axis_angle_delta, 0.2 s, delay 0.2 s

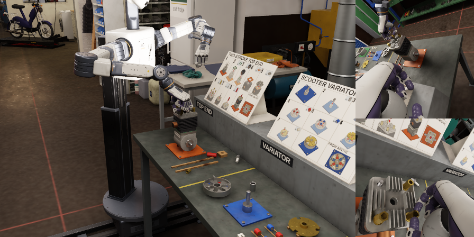R 498 -320 215, -1 0 -100, 95 31 -1, 2, tips 17 35 106, 18 59 107, 7 45 63, -10 42 56, -22 41 51. L 396 152 322, -1 0 -100, -7 100 0, 15, tips 17 -26 106, 17 -68 107, 7 -43 74, -10 -40 66, -22 -40 59. Base. Camera 1137 -1716 787, -40 84 -36, 91 43 -1

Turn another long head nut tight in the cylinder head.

right position: 0.0 0.3 0.0; rotation: -0.01 0.00 -1.00 45.1; gripper: 0.1; thumb: 0.1 0.9 -0.4; index: 0.2 -0.7 -0.4; middle: 0.0 -0.1 0.1; ring: 0.0 0.0 0.0; little: 0.1 -0.1 0.0
left position: 0.1 0.1 0.0; gripper: 1.5; thumb: 0.0 0.0 0.0; index: 0.0 0.0 0.0; middle: 0.0 0.0 0.0; ring: 0.0 0.0 0.0; little: 0.0 0.0 0.0
base: 0.0 0.0 0.0
